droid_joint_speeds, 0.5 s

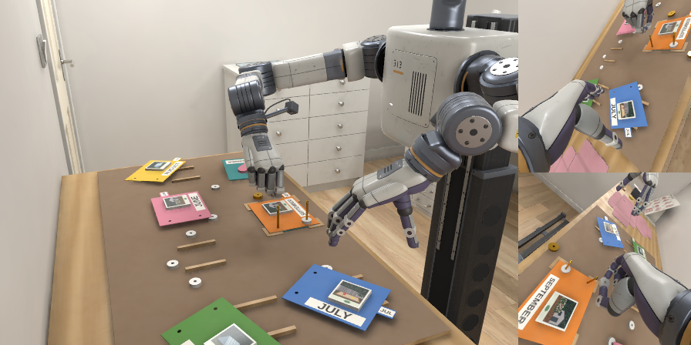R joints 78 26 -81 97 93 -60 -23, 492 38 86, 0 0 -100, 0 100 0, 7, tips 18 32 106, 18 63 107, 6 44 65, -10 42 58, -22 41 52. L joints 61 93 -58 123 95 -55 -4, 440 350 147, 0 0 -100, -83 56 0, 96, tips 15 12 123, 21 -106 124, 4 -106 125, -13 -107 122, -28 -104 102. Torso joints 671. Base. Camera 815 876 518, -31 -87 -39, -94 34 -2

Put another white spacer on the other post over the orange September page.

[-0.04, -0.05, -0.03, 0.01, -0.08, 0.04, 0.05, 0.97, 0.000, 0.000, 0.000, 0.000, 0.000, 0.000, 0.000, 0.000, 0.000, 0.000, 0.000, 0.000, 0.000, 0.000, 0.000, 0.00, 0.00, 0.00, 0.00, 0.00, 0.00, -0.01, 0.00, 0.000, 0.000, 0.000, 0.000, 0.000, 0.000, 0.000, 0.000, 0.000, 0.000, 0.000, 0.000, 0.000, 0.000, 0.000, 0.000, 0.000, 0.000, 0.000]
